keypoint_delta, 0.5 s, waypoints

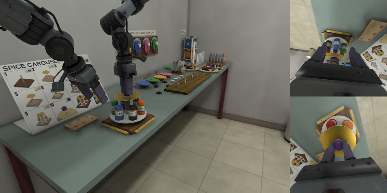R -87 234 712, 1 100 1, 64 0 -77, 29. L -183 211 578, 26 89 37, -82 0 58, 70. Base. Camera 1164, -1 35 94, 100 3 0

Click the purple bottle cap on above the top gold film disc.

R500517500518500477482500522 L500500500 B500500500
